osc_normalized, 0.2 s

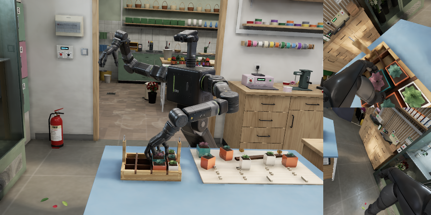R 326 -438 410, 0 0 -100, 100 0 0, 96, tips 15 -12 123, 21 106 124, 4 106 125, -13 107 122, -28 104 102. L 578 312 71, -9 7 -99, -73 67 12, 56, tips 14 -11 124, 24 -82 126, 6 -82 125, -10 -43 56, -22 -42 51. Base. Camera 1499 1213 657, -69 -67 -26, -71 71 5

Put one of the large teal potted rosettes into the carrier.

[0.000, 0.000, 0.000, 0.000, 0.000, 0.000, -1.00, 0.000, 0.000, 0.000, 0.000, 0.000, 0.000, 0.000, 0.000, 0.000, 0.000, 0.000, 0.000, 0.000, 0.000, 0.000, -0.002, 0.001, -0.023, 0.000, 0.000, 0.000, 0.14, 0.000, 0.000, 0.000, 0.000, 0.000, 0.000, 0.000, 0.000, 0.000, 0.000, 0.000, 0.000, 0.000, 0.000, 0.000, 0.000, 0.000, 0.000]
